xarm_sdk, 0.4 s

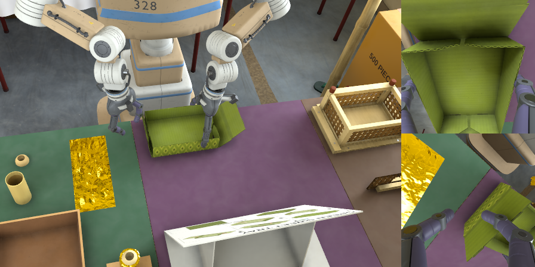R 455 -172 89, 0 17 -98, -57 81 14, 40, tips 0 -29 146, 0 28 146. L 457 42 49, -1 -17 -98, 100 -1 -1, 126, tips 0 73 147, 0 -82 141. Base. Camera 1236 -271 1123, -55 23 -80, 25 96 11
right.set_servo_cartesian([454.9, -172.4, 89.2, 171.7, 5.8, -145.7])
right.set_gripper_position(271)
right.move_thumb(0.0, -29.2, 145.8)
right.move_index(0.0, 27.7, 146.1)
left.set_servo_cartesian([457.4, 42.0, 49.4, -179.5, 10.0, 89.5])
left.set_gripper_position(850)
left.move_thumb(0.0, 72.9, 146.5)
left.move_index(0.0, -82.4, 141.1)
base.move(0.0, 0.0, 0.0)

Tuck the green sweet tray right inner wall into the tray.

right.set_servo_cartesian([454.0, -118.3, 80.9, 170.4, 2.7, -163.6])
right.set_gripper_position(286)
right.move_thumb(0.0, -29.4, 145.8)
right.move_index(0.0, 29.6, 146.5)
left.set_servo_cartesian([457.5, 41.8, 48.0, -179.6, 10.0, 89.4])
left.set_gripper_position(835)
left.move_thumb(0.0, 64.9, 149.3)
left.move_index(0.0, -68.0, 146.9)
base.move(0.1, -0.1, 0.0)
